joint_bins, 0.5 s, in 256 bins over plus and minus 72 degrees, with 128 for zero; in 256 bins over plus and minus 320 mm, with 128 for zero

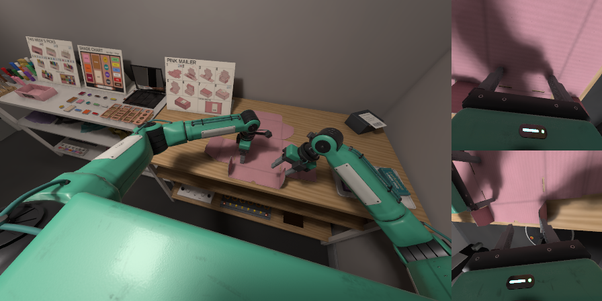R joints 39 35 -45 113 68 -92 57, 505 -108 97, 0 40 -91, 0 -91 -40, 59. L joints 62 20 -78 82 64 -89 -31, 610 56 15, 0 0 -100, -100 1 0, 99. Torso joints 655. Base. Camera 121 19 640, 60 17 -78, 27 -96 0

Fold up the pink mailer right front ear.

125 118 120 121 117 134 129 139 128 128 128 129 128 128 128 231 128 128 128 128
